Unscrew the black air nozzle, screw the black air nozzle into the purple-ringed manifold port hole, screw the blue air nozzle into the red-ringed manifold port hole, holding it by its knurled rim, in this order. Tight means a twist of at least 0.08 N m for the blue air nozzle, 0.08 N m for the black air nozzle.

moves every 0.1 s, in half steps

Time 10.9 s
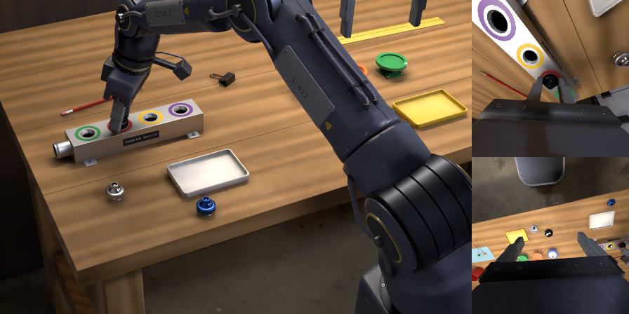C537 R560647526500600500405500467110e633582498 L451706542475597504483500401031e513615485

L502496497500416500500
L502496497500416500500
L501496498500418500500
L503496500499434502500
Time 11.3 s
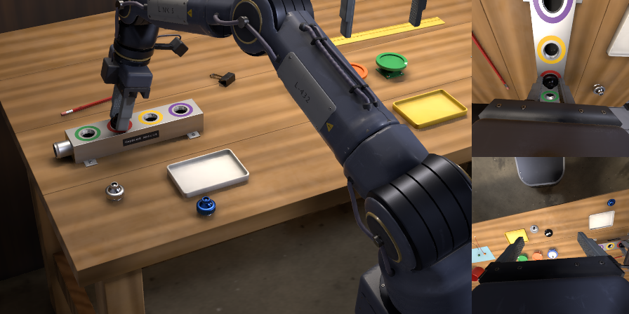C537 R560647526500600500405500467110e633582498 L451706542478597488543499410031e516625492

L503496500500454503500
L503496500502476501500
L503496500502492501500
hold
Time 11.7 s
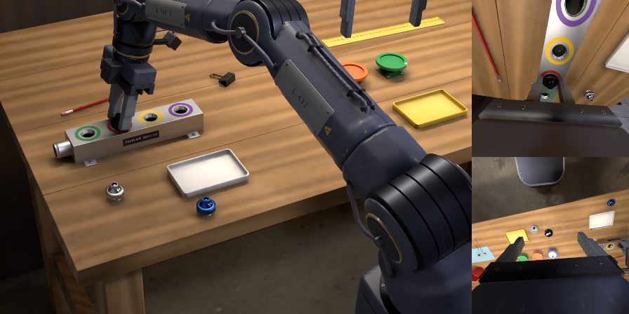C537 R560647526500600500405500467110e633582498 L452706542479597485557499418031e515631493

hold
L503498500502502501510
L503498500502506501500
L503498500502524501500
L502498501502546501500
